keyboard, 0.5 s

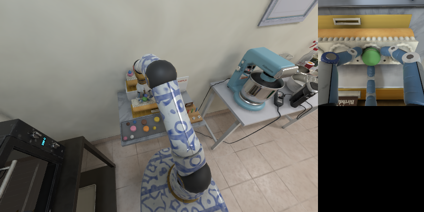R -100 621 571, 0 100 0, -96 0 27, 43, tips 0 -29 147, 26 15 146, -26 15 146. Base. Head -14 51. Camera 723, 0 78 63, 100 0 0

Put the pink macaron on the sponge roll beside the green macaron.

> r19 s2 z2 thumb 0 -2 0 middle 0 0 1
